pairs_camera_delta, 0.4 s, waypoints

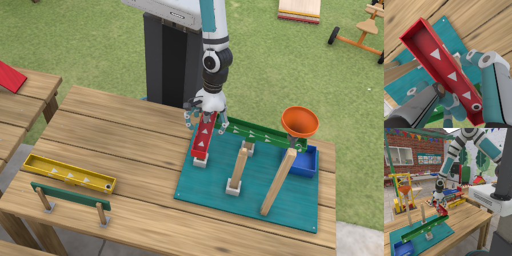R 45 -5 1227, -12 78 62, 21 -59 78, 98, tips 0 28 100, 43 -14 147, 42 58 147, -42 58 147, -43 -14 147. Base. Camera 1193, 6 -62 -78

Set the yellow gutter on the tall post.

position x=-45 y=-29 z=-42 rotation rx=-4.3 ry=-11.6 rz=-5.3 grip=+1 index index_x=+0 index_y=+0 index_z=+0 middle middle_x=+1 middle_y=+1 middle_z=+0 ring ring_x=+0 ring_y=+1 ring_z=+0 little little_x=+0 little_y=+0 little_z=+0 | base forward=+0 left=+0 turn_left=+0.0
